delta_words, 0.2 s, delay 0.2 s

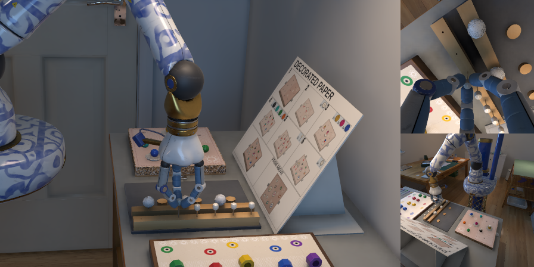R -11 625 1199, 0 100 0, 76 0 65, 7, tips 0 -11 146, 10 5 146, -10 6 146. Base. Camera 1474, 2 37 93, 100 -5 0

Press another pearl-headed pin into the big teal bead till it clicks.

R left 7 up 50 away 28 close 7t500513493i483490488m518490488 B500500500
